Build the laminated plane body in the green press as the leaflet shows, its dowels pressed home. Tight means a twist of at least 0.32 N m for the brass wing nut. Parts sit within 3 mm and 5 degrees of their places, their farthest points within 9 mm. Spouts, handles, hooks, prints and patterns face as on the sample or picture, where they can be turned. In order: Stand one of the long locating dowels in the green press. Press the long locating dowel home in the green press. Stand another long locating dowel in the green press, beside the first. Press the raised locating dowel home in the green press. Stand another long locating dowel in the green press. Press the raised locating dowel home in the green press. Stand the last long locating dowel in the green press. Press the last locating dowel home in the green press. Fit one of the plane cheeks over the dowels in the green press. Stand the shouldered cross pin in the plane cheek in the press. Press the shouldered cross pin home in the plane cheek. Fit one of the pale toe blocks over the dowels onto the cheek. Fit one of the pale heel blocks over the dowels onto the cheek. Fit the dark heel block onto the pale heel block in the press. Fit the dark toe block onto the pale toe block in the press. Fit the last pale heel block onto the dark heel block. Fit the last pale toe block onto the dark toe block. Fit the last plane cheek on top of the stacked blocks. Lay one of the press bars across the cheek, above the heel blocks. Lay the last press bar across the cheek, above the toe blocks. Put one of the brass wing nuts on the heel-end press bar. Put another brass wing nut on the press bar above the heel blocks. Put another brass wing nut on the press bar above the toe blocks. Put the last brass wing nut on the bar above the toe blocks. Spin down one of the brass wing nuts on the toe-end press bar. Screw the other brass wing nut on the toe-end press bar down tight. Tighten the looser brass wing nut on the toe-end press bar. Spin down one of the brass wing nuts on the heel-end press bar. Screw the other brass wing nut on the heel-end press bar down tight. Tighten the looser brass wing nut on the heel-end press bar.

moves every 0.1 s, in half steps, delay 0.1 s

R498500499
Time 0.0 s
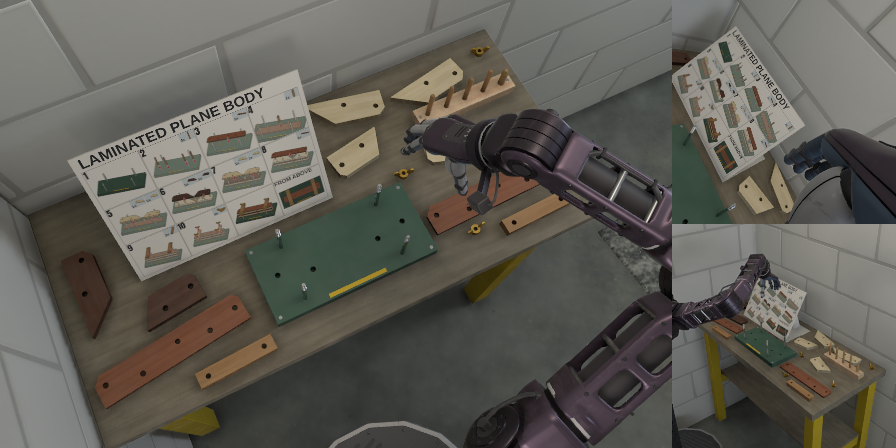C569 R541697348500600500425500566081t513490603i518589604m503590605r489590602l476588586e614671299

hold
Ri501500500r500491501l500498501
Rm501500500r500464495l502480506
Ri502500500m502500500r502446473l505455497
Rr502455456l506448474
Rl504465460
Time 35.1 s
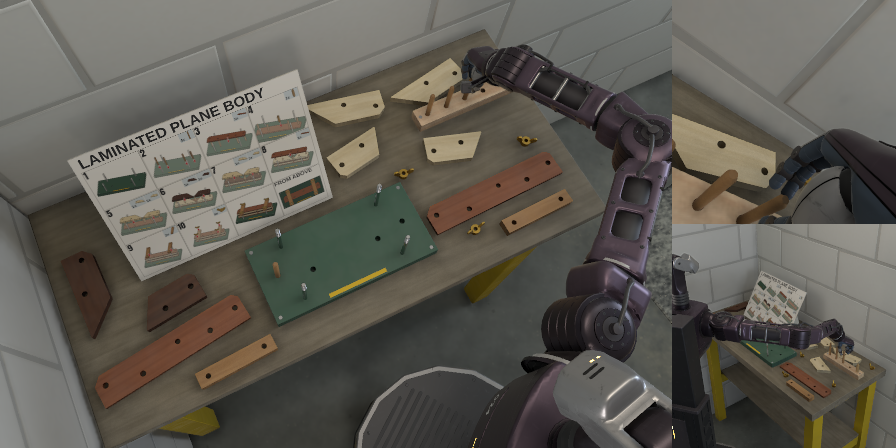C569 R576771434500600500481500598020t513523605i520556606m505556605r491534555l482533550e625709362

Rt500505500i499493500m500495500
Rt500505500i500493500m500495500
Rt500505500i500493500m500495500
Rt500502500i500494499m500494500
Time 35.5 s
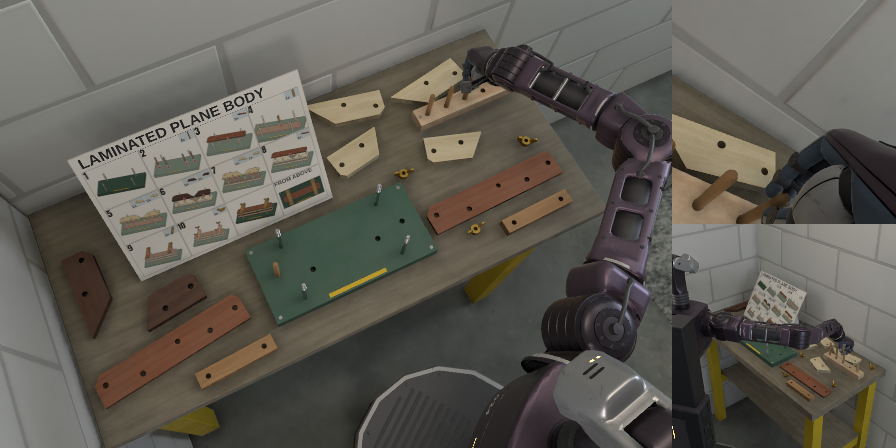C569 R576771434500600500481500598006t513530605i520547606m505549606r491534555l482533550e625709362

Rt500504499i499497499m500498499
Rt501510497i498496498m499497498r500500498l500500498
Rt501511496l501500498
Rt501511497i499495499m500495498r500500497
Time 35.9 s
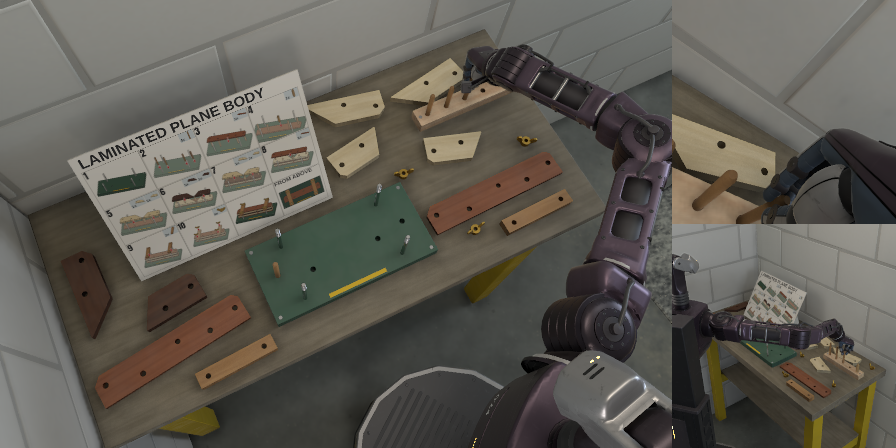C569 R576771434500600500481500598003t512530605i520544606m505547606r491534555l482533550e625709362

Rt501508498l501501498
Rt501506498i499495499r500500498l500500498
Rr500500498
Rt501507498i499497499r500501498l500501499
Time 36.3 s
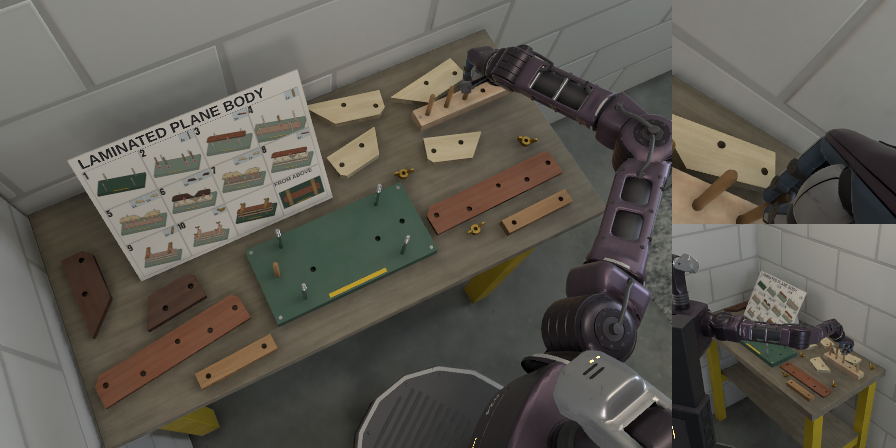C569 R576771434500600500481500598001t513532605i520543606m506548606r492534552l482533547e625709362

Rt501508498l500501499
hold
hold
R497500497
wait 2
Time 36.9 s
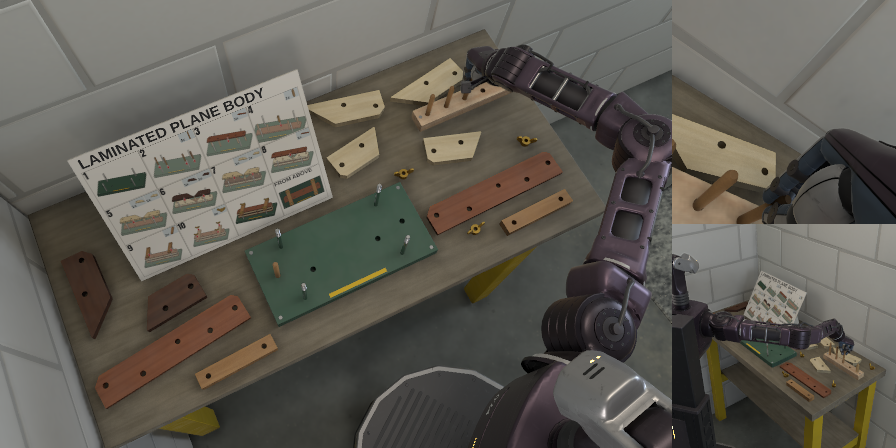C569 R576771434500600500481500598002t512531605i520542606m506547606r492534550l482534545e625709362

hold
R500480498
R498460499
R496440493
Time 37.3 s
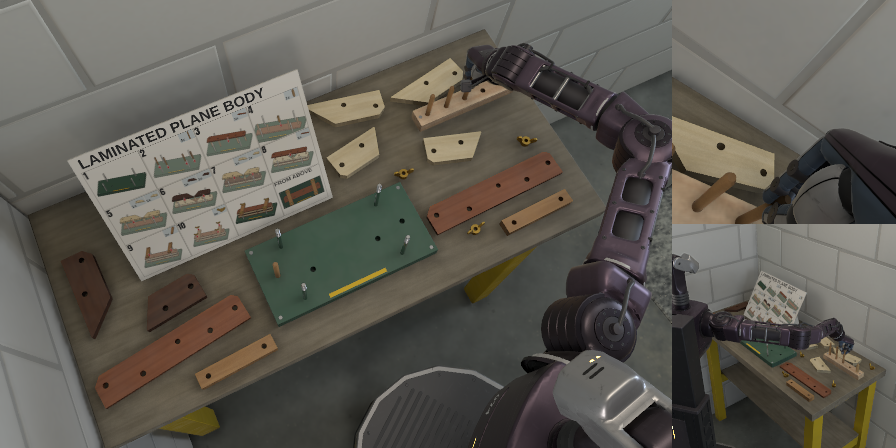C569 R576769434500600500481500598002t512531605i520542606m506547606r492534550l482534545e625709362

R492426485
R488410476i500499499
R480402468t501509497
R472418449t502510496r500501499
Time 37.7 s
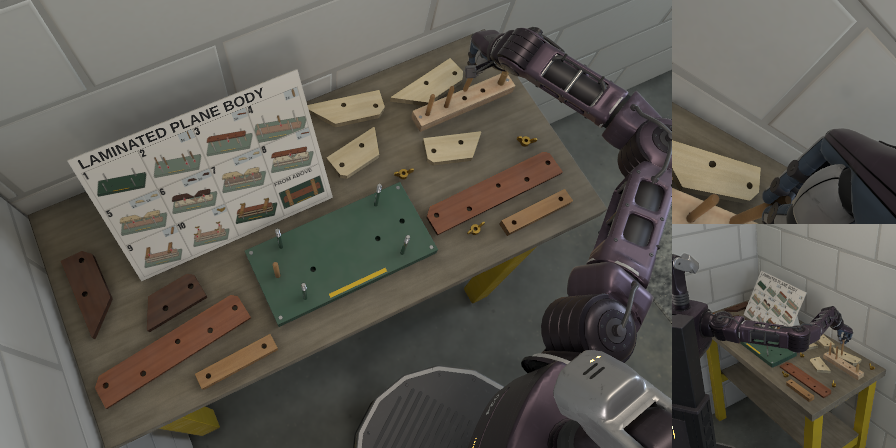C569 R574753431499600500481500598001t512531605i520542606m506547606r492534550l482534545e628709360

R462446433m499494497l500500499
R452480419r500501498
R446508408
R442522403498496500500l500501499
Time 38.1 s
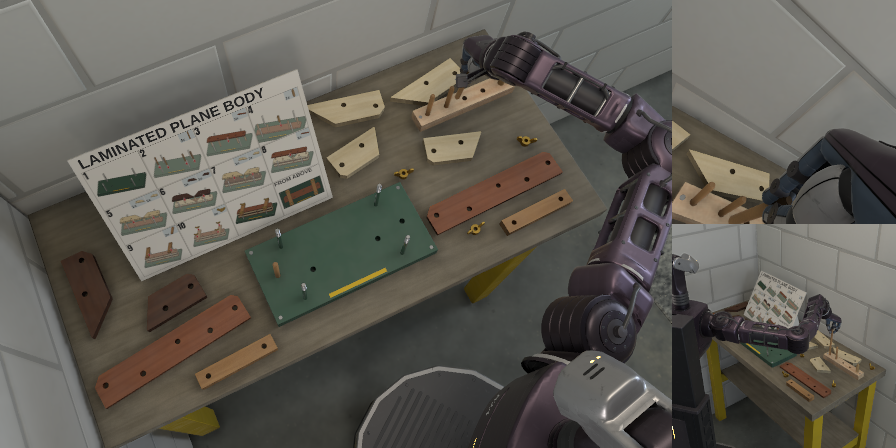C569 R567744417500600501481499598000t513531605i520541605m505547606r492535549l482534545e630709359

R442524401498492500500
R442524401498484500500
R442524401498476500500
R442524401498468500500
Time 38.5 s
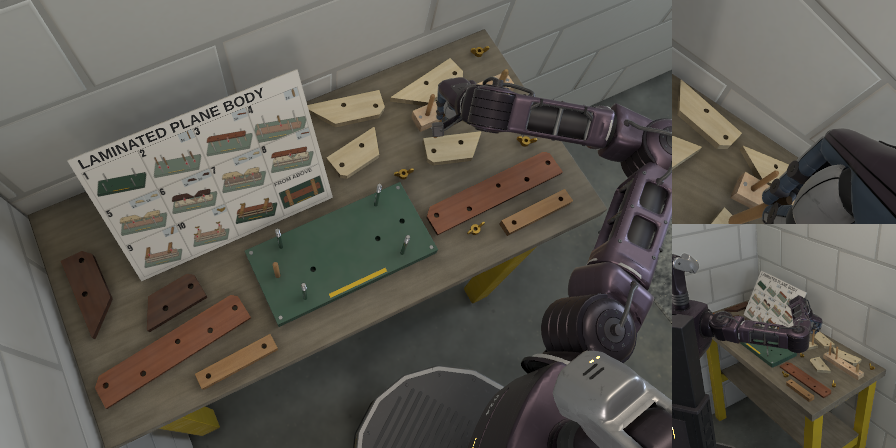C569 R555749397500600500474499596000t513531604i520541605m505547606r492535548l481535544e629708360

R442524403498464500500
R442524403498464500500
R440522403498464500500
R437522406498466500500
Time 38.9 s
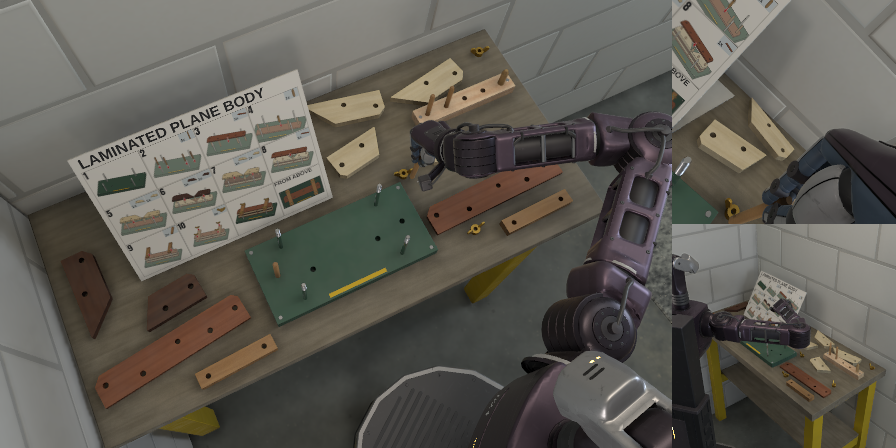C569 R544754378499600500451500587000t513531604i520541605m505547606r492536548l481535544e625707362

R432520413500468500500
R422516420500472500500
R413514426498476500500t501509498
R410514431498478500500t501508498
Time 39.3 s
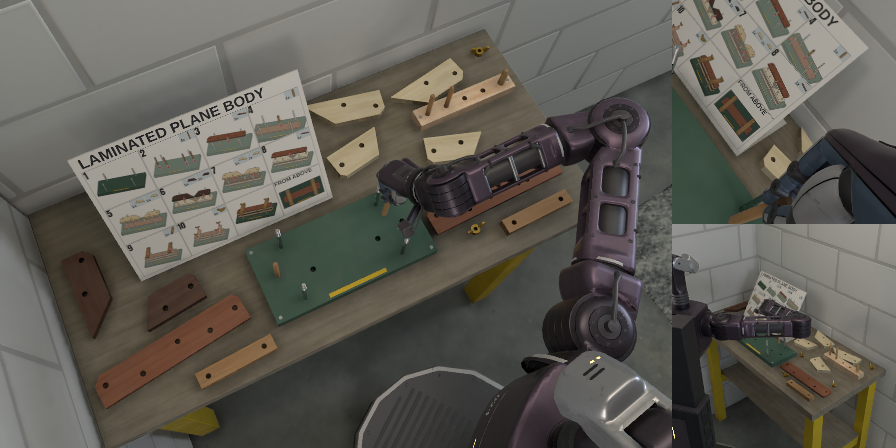C569 R529757360500600500434500575000t513531604i520541605m505547606r492536548l481535544e611705367

R408512433500480500500t501509498r500500501l501499501e381454507
R408510433500480500500e378450498
R409506437500480500500e391468491
R418510439498482500500t501509497e404496485
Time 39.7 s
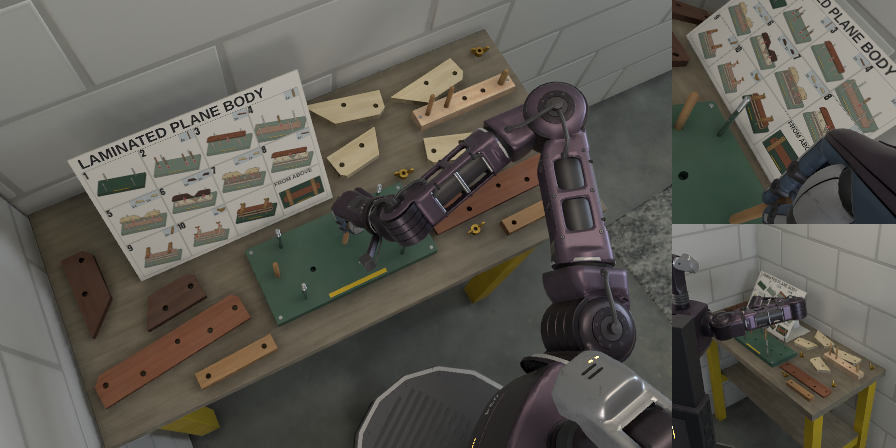C569 R510760347500600500423500564001t513531605i520541605m505547606r492535549l482534545e586698369

R428510447500484502500t501510497e415500481
R450514460500488502500m500494497r500500499
R472518476l500501499
R489510490i499500500
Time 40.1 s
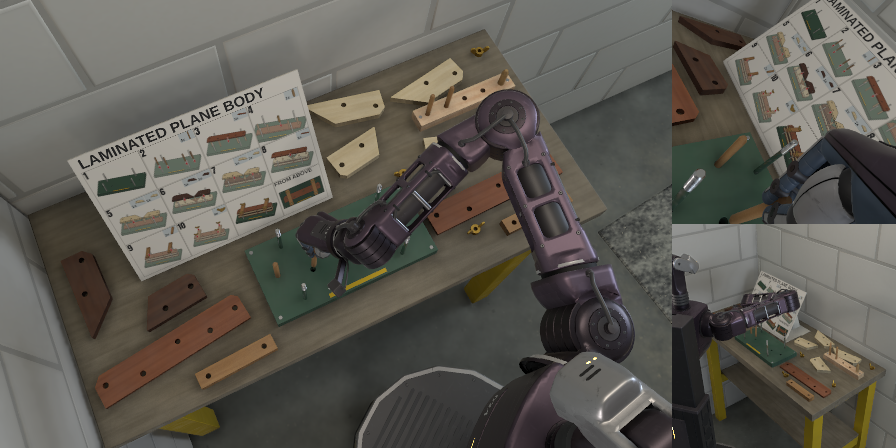C569 R497763338500600499417500556000t513531605i520541605m505547606r492535549l482534545e569698365

R497504497
hold
hold
hold
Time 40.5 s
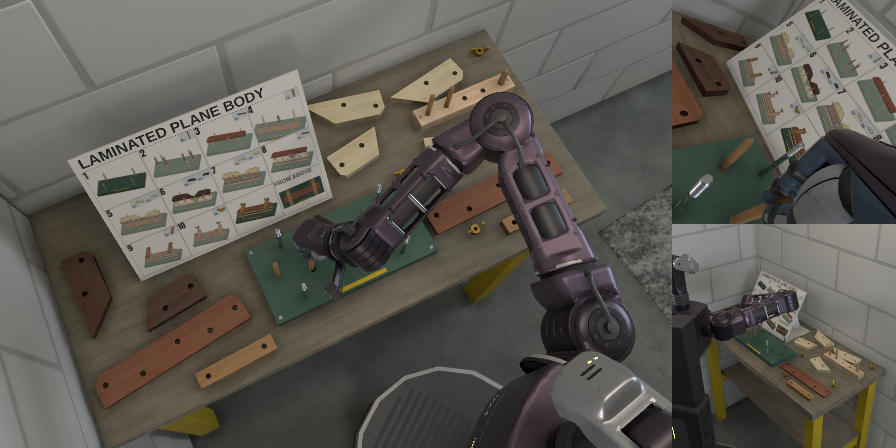C569 R496764337500600499417500556001t512531605i520542606m505547606r492535548l482535544e567699365

R504508499
R506516501
R506518501
R504514499
hold
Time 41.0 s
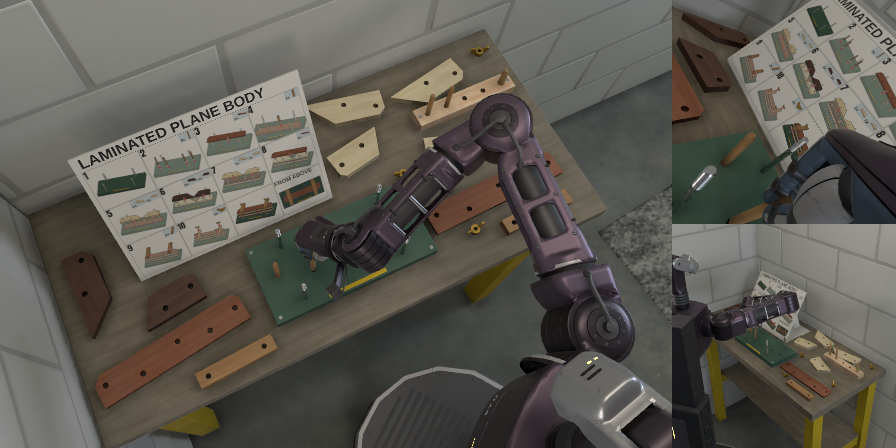C569 R497767338500600499417500556001t513531605i520542606m505547606r492535548l482535544e567701365

R500502498
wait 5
R501498498
hold
hold
R501500498
hold
hold
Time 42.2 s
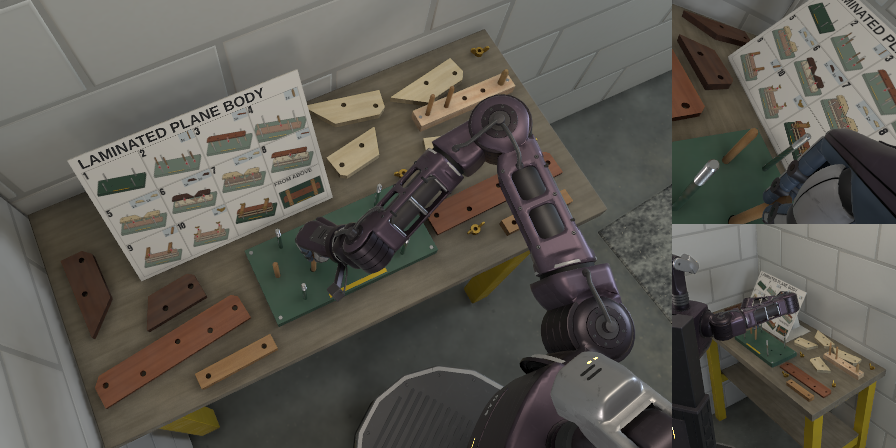C569 R497768338500600499417500556001t513531605i520542606m505547606r492535548l482535544e567701365

R499500494505500497500
R496500491509500496500
R495502489509498496500
R496504493t501508498m499495498
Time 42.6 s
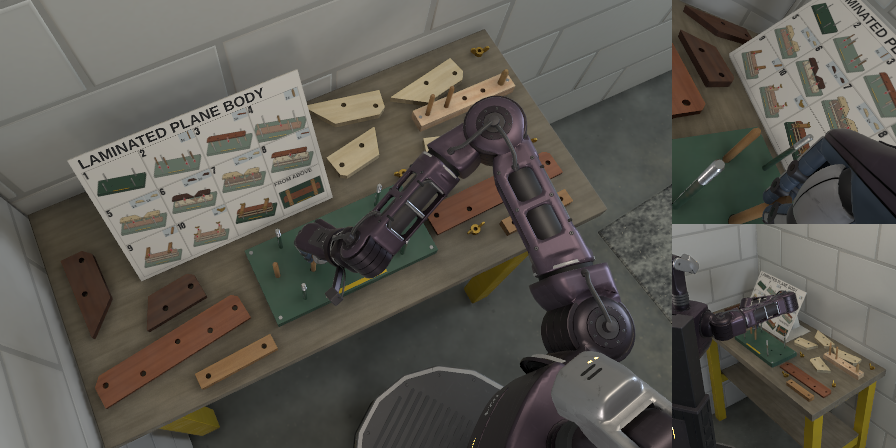C569 R497768337501600503417500556001t513531605i520542606m505547606r492535548l482535544e565701365

R499504496504500499500t500503499m500498499
Rt500499500i500501500m500501500
Rt500497500i500503501m501503500
Rt500495500i501506501m500505500
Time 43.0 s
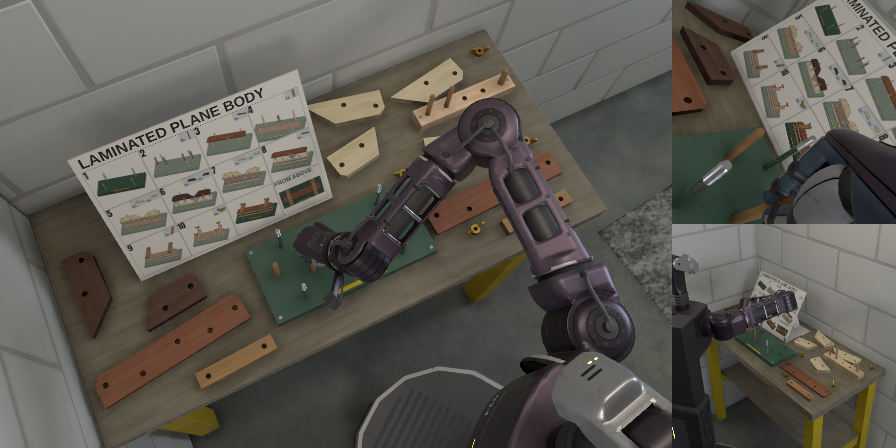C569 R497768337502600505417499556003t512530605i520542605m505548606r492535548l482535544e563701364

Rt501494499i500513500m500507499r500499502l500500501
Rt501497499i500513500m500505499r500498503l501498503
Ri500509500m500501500r500499505
Rt500501500i500502499m500498500l500499502
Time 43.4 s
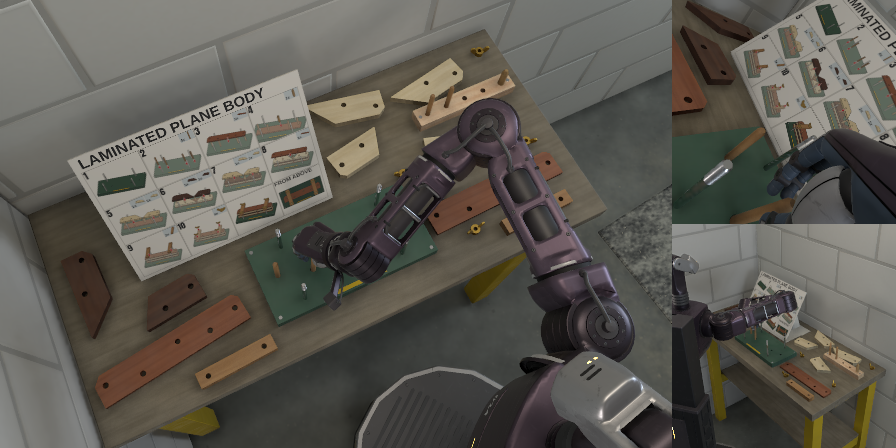C569 R497769337502600505417499556016t513525604i520553606m505555605r492534551l482534546e563701364

Rr500500503l500500501
Rl500500501
Rt500501500r500500502l500500501
Rl500500501
Rl500500501
R501490498l500500501
R501474498l500500501
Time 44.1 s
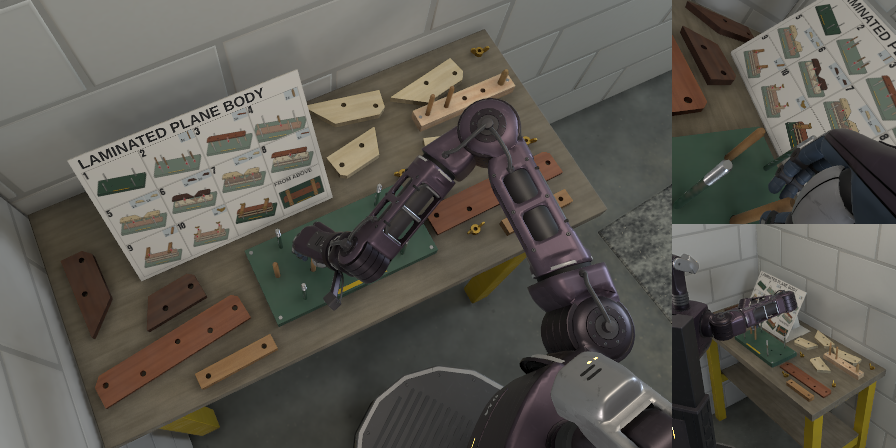C569 R497769337502600505417499556014t513526605i519552605m505553605r492534555l482533548e563701364

R499462496l500500501
R499462496l500500501e504468499
R508474498501500504500e508464498
R520492499503500512500e522484505
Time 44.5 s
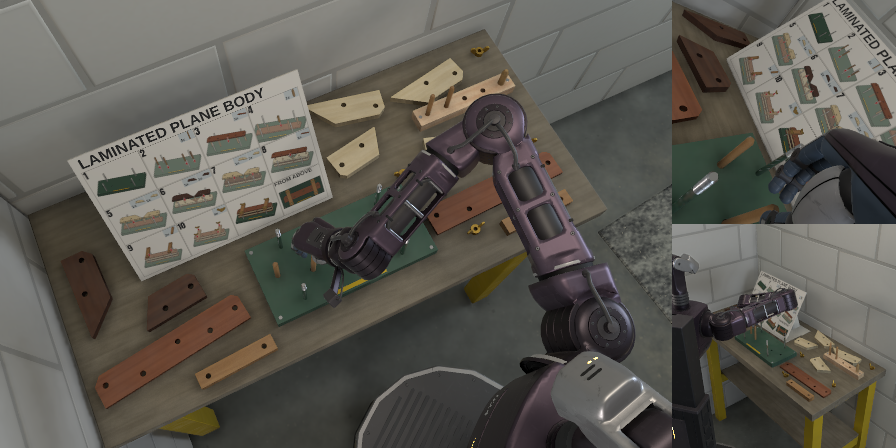C569 R497762337502600505417499556014t513526605i519552605m505553605r492534555l482533549e564698364

R527504502504500518500e534508513
R527506502504500518500
R520504499501500512500
R510502498501500506500
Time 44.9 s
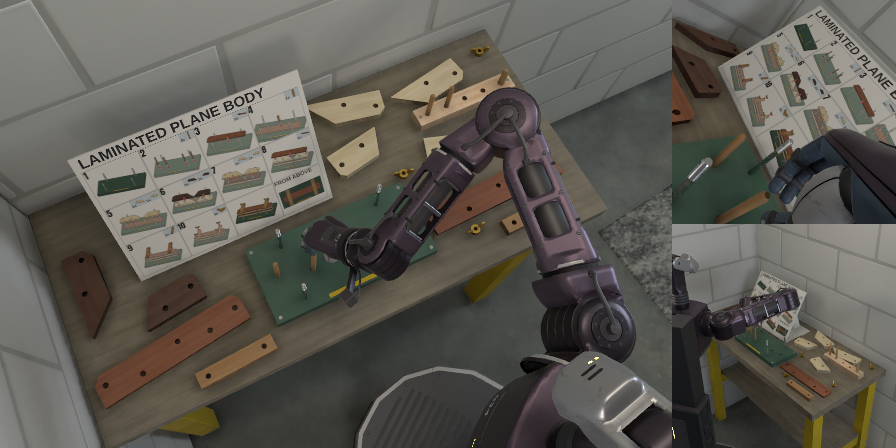C569 R501762337492599507418489556014t513526605i520552605m505553605r492534555l482533550e569697366

R501500498500500502500
hold
hold
R498502499
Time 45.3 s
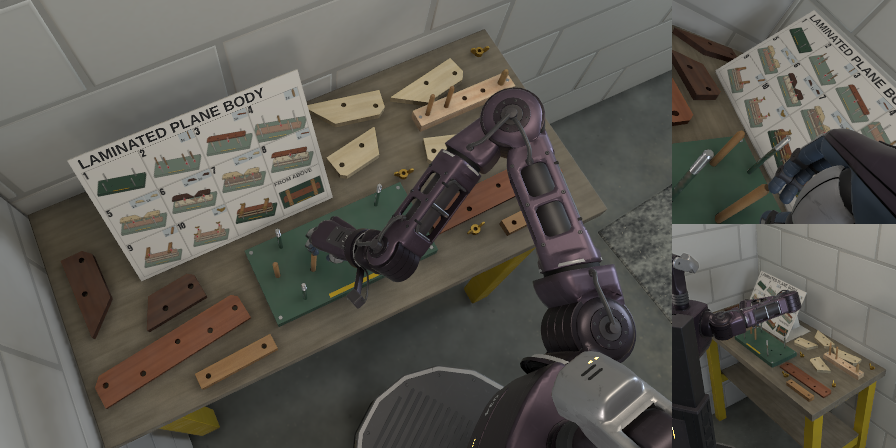C569 R502762337489599507418487556014t513526605i520552605m505553605r492534555l482533550e571698366

R496504499
R495510497
R497516495
R499524494
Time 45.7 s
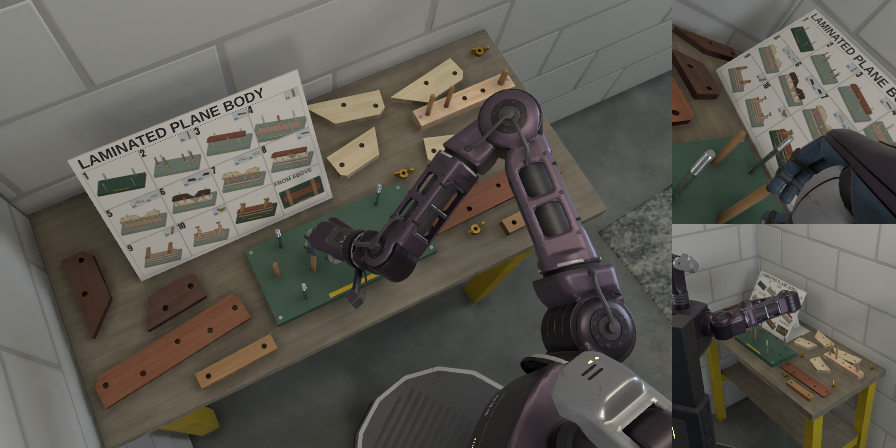C569 R501764337489599507418487556013t513526605i519552605m505553605r492534555l482533550e570699366

R499530496
R498530499i501500501
R502534500
R502532500i501504502
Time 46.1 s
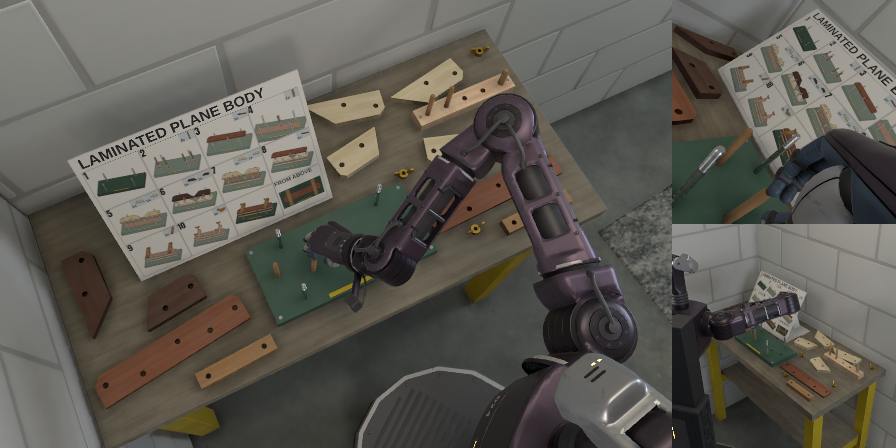C569 R500766337487599508418485555012t513526605i519548604m505553605r492534555l482533550e569701366

R504532499i501506503
R502532500
Ri502507503
Ri502508503
R502534500i502509504
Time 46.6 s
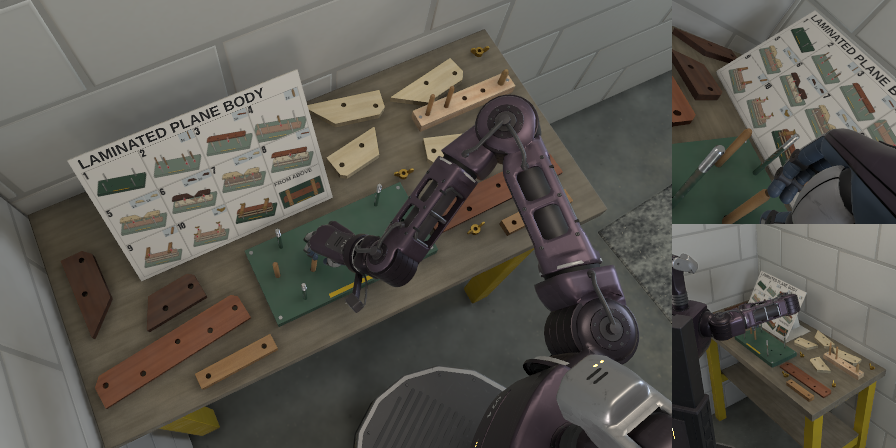C569 R501766337486599508418484556011t513526605i519548604m505553605r492534555l482533550e569702366

R502538500i502509504
R500536500
R502540501
R502542501
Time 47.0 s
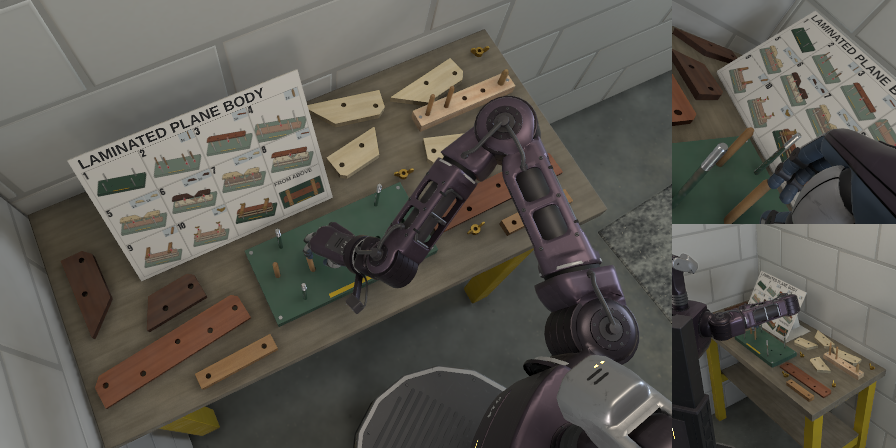C569 R500767337485599508419483555016t513526605i521558607m505553605r492534555l482533550e569702366

Ri499497500
Ri499494499
Ri498491498
Ri498489497
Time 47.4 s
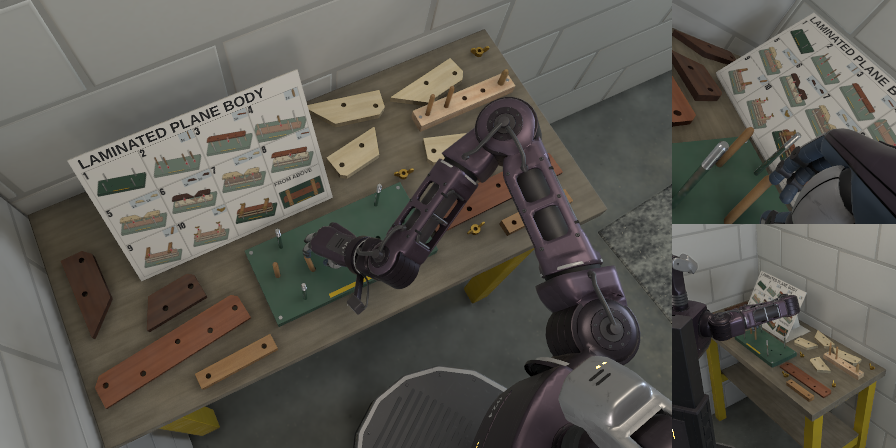C569 R500767337484598509419482555018t513526604i522561608m505553605r492534555l482533550e569703366

R502536501i498488497
R502518500i498487497e494488499
R507498503t500499500i498489498
R517480519497504488500i498489498
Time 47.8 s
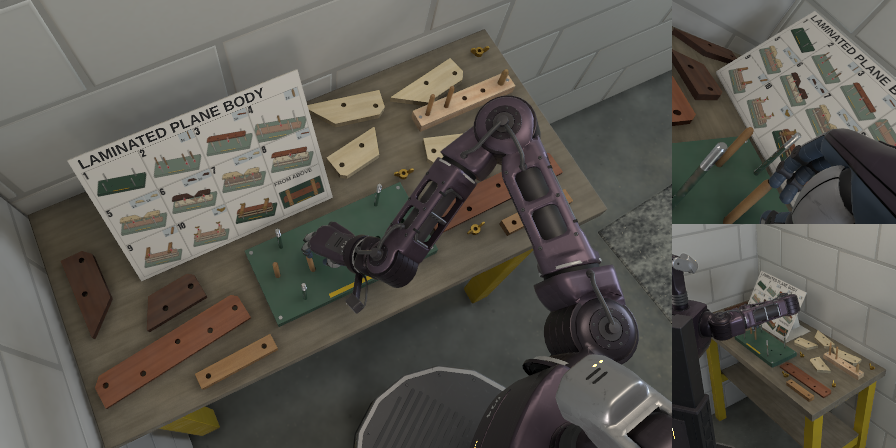C569 R500767337486599508418484555014t513526604i520554605m505553605r492534555l482533550e569702366

R530466540498506492500t500498500i499495499m500501500
R548464563497510497500i500502500
R561472578497514497500t500498500i501507501m500502500
R566478587499516496500m500502500e610498507
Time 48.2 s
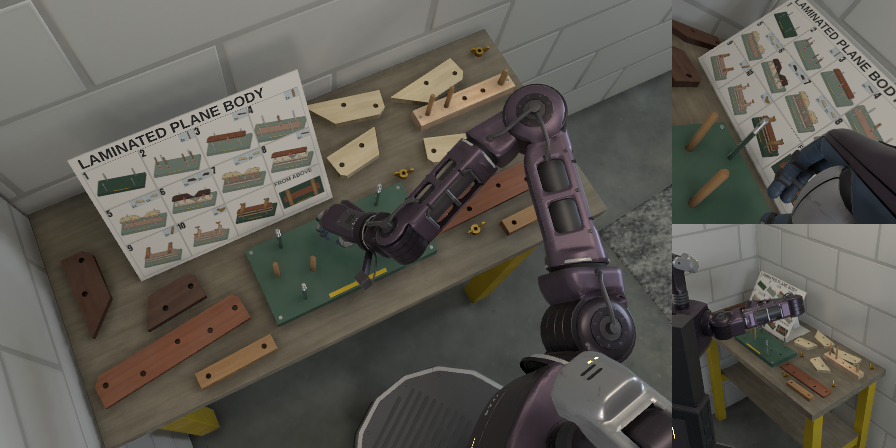C569 R508762347490599507421488560014t513525604i519549604m505553605r492534555l482533550e580699368

R564480590499514496500t500498500i501506501m500503500e606502498
R564480590497514497500m500502500
R566482589497516497500t500498500
R564488590499516496500t500499500
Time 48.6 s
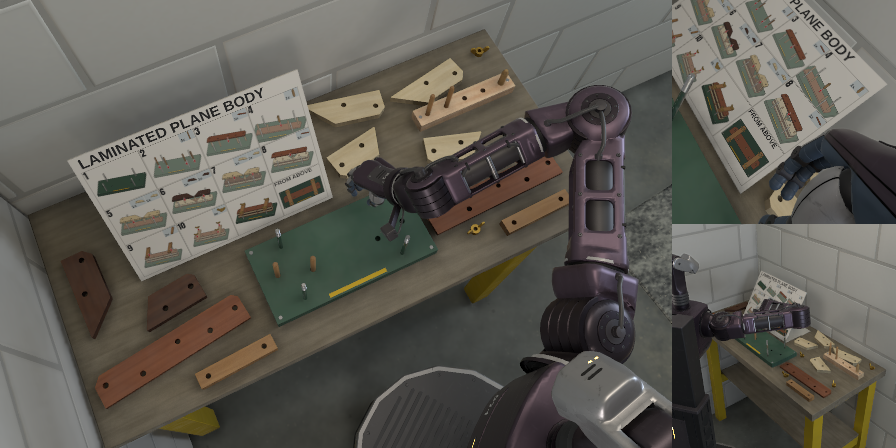C569 R521757366493600506427491568020t513523604i520556605m505556605r492534555l482533550e602700368

R564494590499516496500
R565500592497516497500
R566504591498516499500
R564508590500514498500
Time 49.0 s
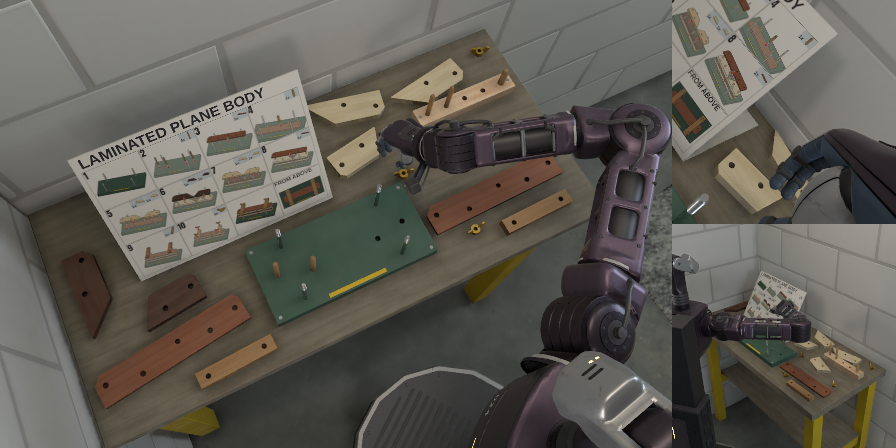C569 R535756385496600504435494576021t513522604i520556605m505556605r492534555l482533550e618705364

R565510592499514496500
R565510592497516497500
R565508592498516499500
R566508591498516499500
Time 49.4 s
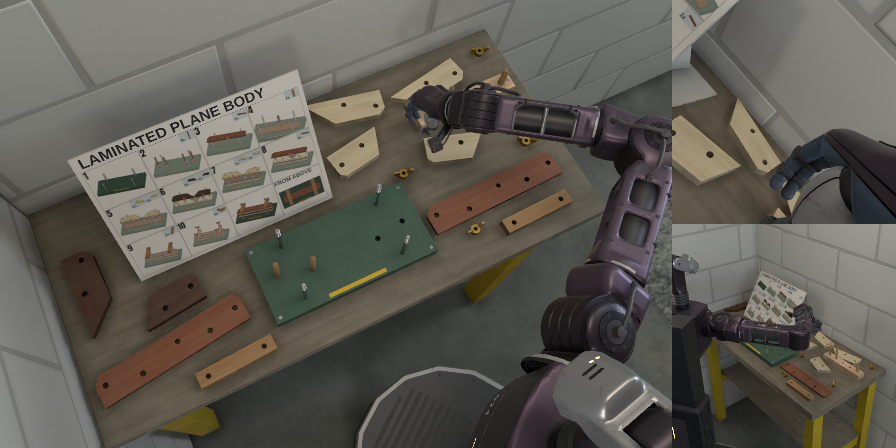C569 R549758404498600502444497582021t513522604i520556605m505556605r492534555l482533550e626709361

R564508590499516496500
R558508583499514496500
R552508574500512498500
R540504556500510498500
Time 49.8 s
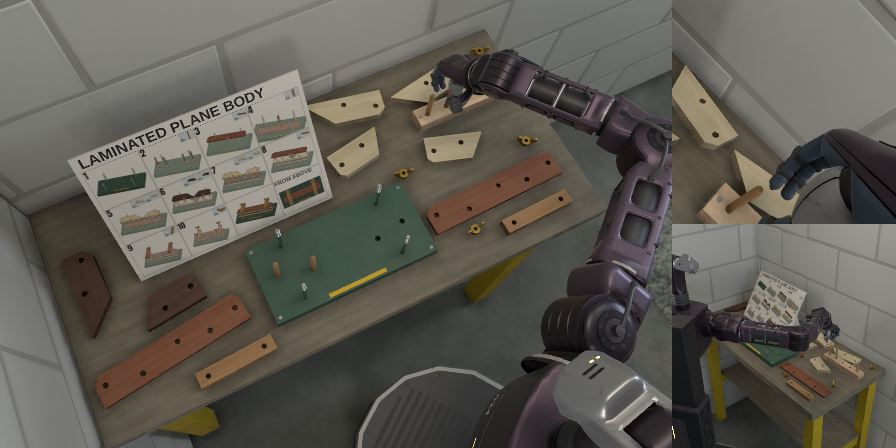C569 R562760422500600500452499588021t513522604i520556605m505556605r492534555l482533550e627709360

R527502537500508498500
R512500518
hold
hold
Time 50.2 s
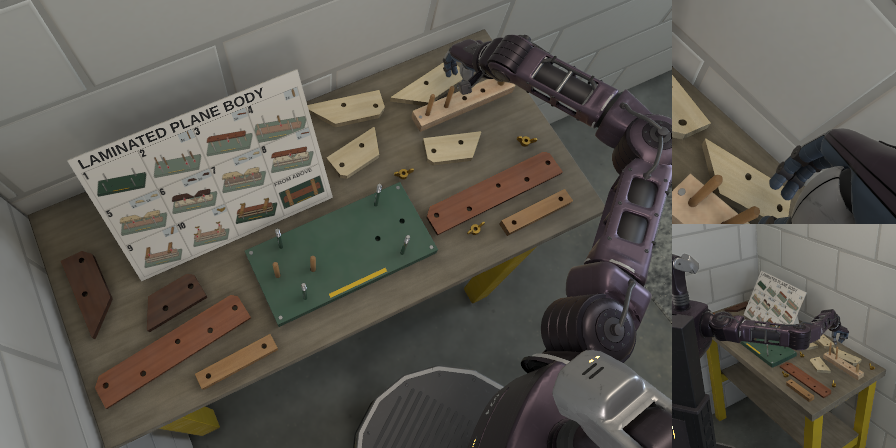C569 R567761429500600500456500590021t513522604i520556605m505556605r492534555l482533550e625709361

hold
hold
hold
R498500499
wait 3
R497514497
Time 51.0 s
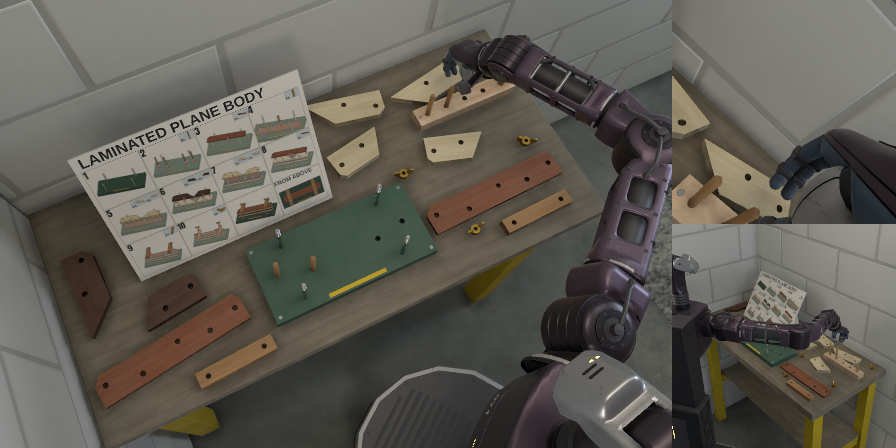C569 R566761429500600500456500590021t513522604i520556605m505556605r492534555l482533550e625708361

R497528497
R498536499
R498536499500500502500
R499532496
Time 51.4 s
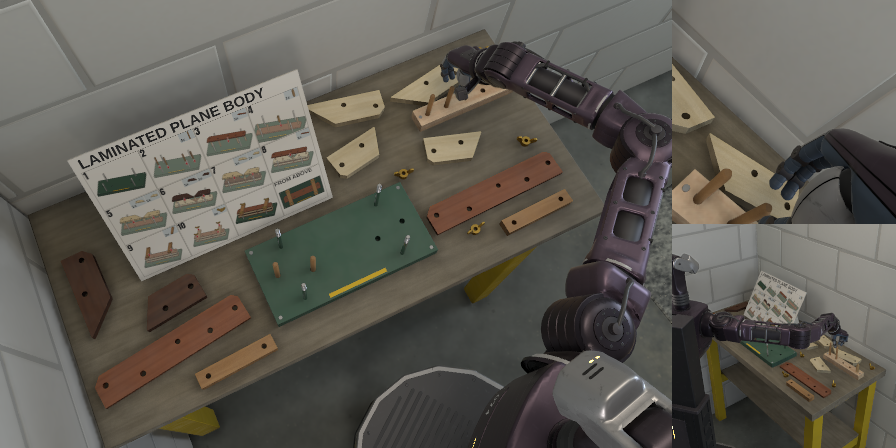C569 R566767429500600500456500590021t513522604i520556605m505556605r492534555l482533550e624709362

R499524496
R500514498
R500506498
R500500498
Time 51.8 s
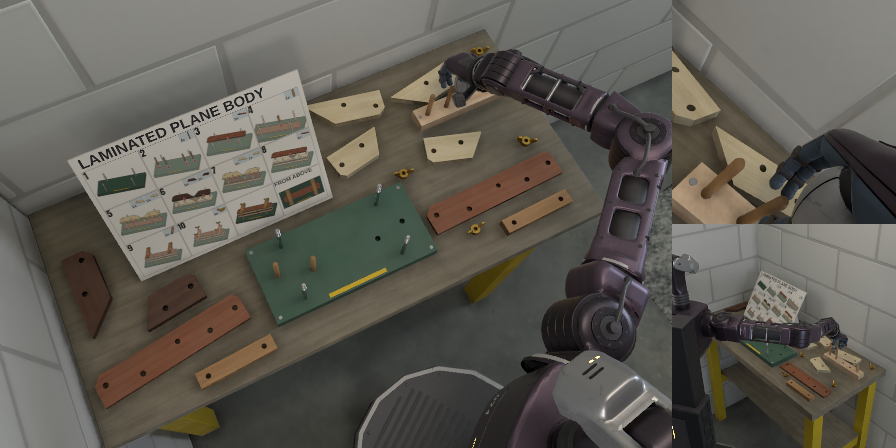C569 R566771429499600500456500590021t513522604i520556605m505556605r492534555l482533550e623709362

Rt500505500i500495500m500495500
hold
Rt500505500i500495500m500495500
Rt500505500i500495500m500495500
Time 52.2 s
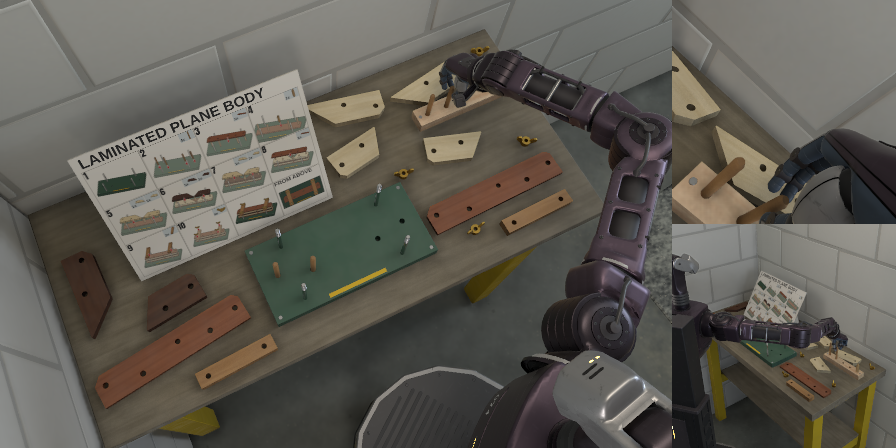C569 R566771429499600500456500590014t513526604i520552605m505552605r492534555l482533550e623709362

Rt500504500i500495500m500495500
Rt500504500i500495500m500495500
Rt500505500i500494500m500495500
Rt500500499i500494500m500495500
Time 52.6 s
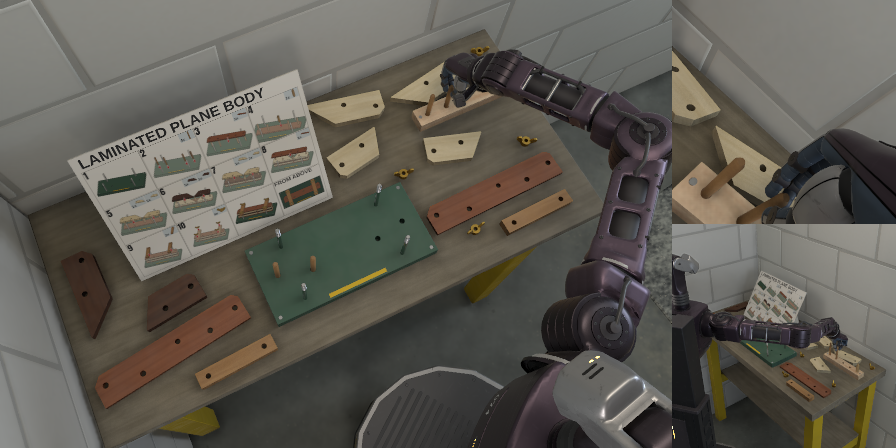C569 R566771429499600500456500590005t513530605i520547606m506547605r492534555l482533550e623709362

Rt500504499i499498499m500498499
Rt501509497i498497498m499497498r500500498l501500498
Ri498499498m499499498
Rr500500497
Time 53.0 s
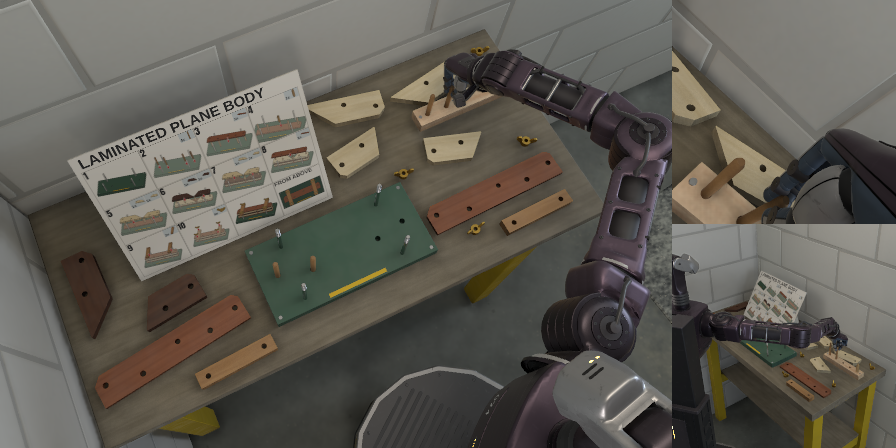C569 R566771429499600500456500590003t512529605i520544606m505545605r492534555l482533549e623709362

Rt501506498i500500498m500499499l500500498
Ri500498498r500500498l500500498
Rt500503499i499496499r500500498
Ri499496499m500497499l500501499
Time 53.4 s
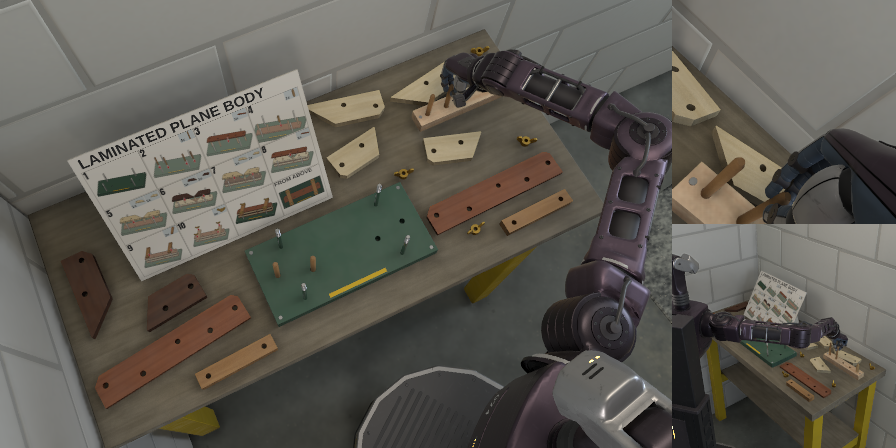C569 R566771429499600500456500590003t513531604i520547605m505547605r492534552l482533546e623709362

R499490496
R499472496t500505499r500501499l500501499
R497460488500496500500
R493458469500492500500t500506498
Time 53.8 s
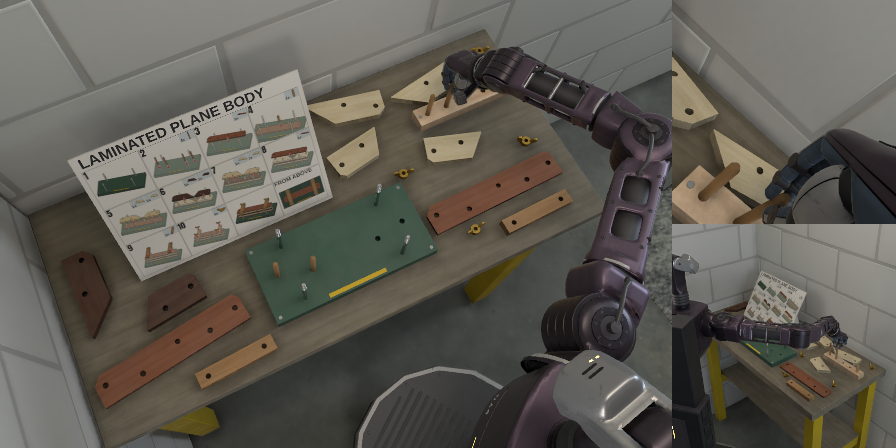C569 R566768429500600500456500590003t513531604i520546605m505546605r492534551l482534545e624709362

R486466442500484500500r499501499
R478476417500476500500
R475488401500470500500t500506498
R475496393500468500500r500500499l500500499e535518475
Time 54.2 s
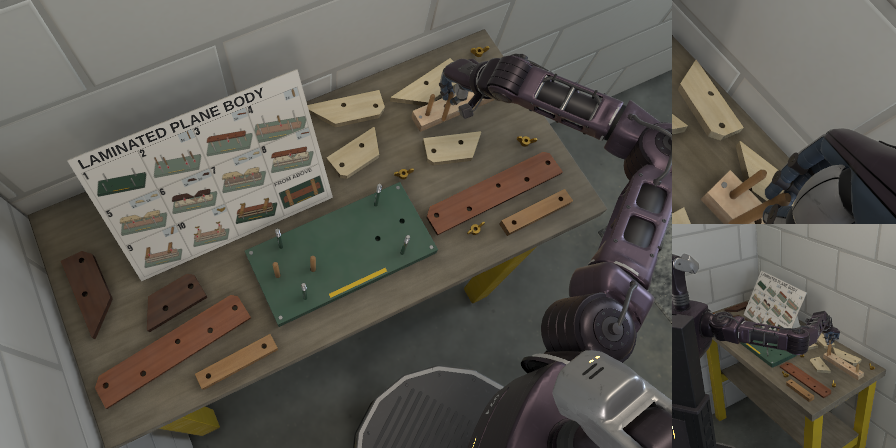C569 R563762416499600500445499583003t513531604i520546605m505546605r491535550l482534545e630710359

R475500391500468500500m500497498e531522476
R472500389498468500500r500500499
R470502390498468499500
R468502390498466499500
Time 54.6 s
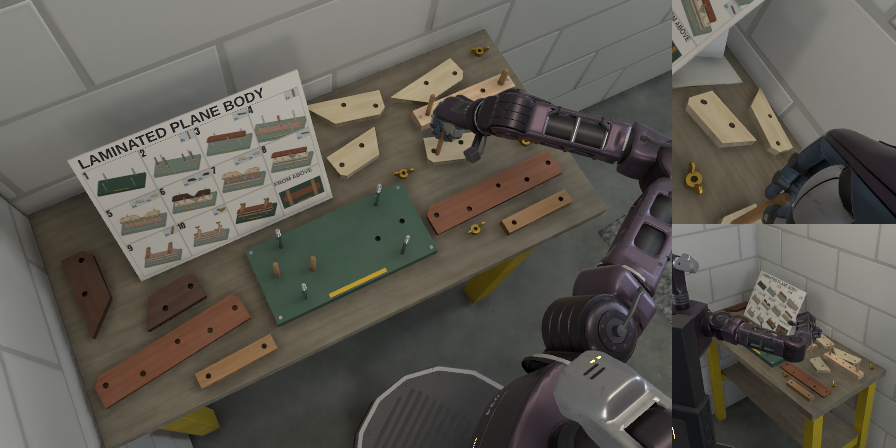C569 R558762394499600501428499569003t513531604i520546605m505546605r491535549l482534544e637713354

R461502396498464500500
R451502405498462500500
R442502417498462500500e470496521
R436502429498462500500
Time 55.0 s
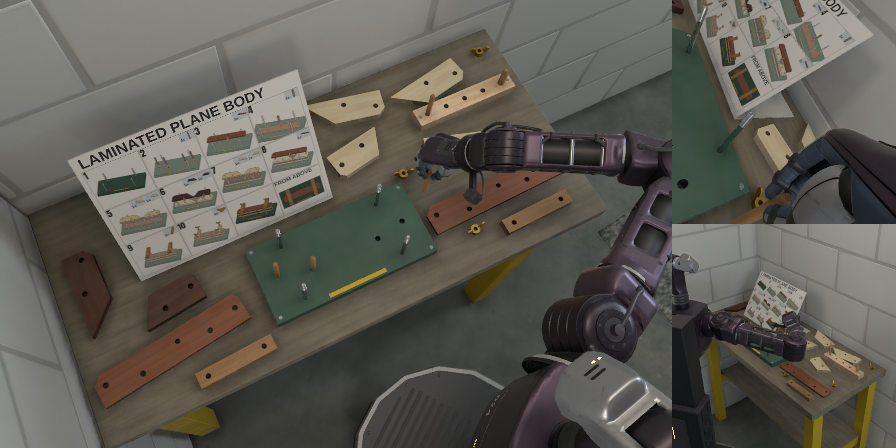C569 R550762374500600500413499549003t513531604i520546605m505546605r491535549l482534544e637713354

R436500435500462500500
R434500435500462500500
R436500437500464500500
R441500442498466500500
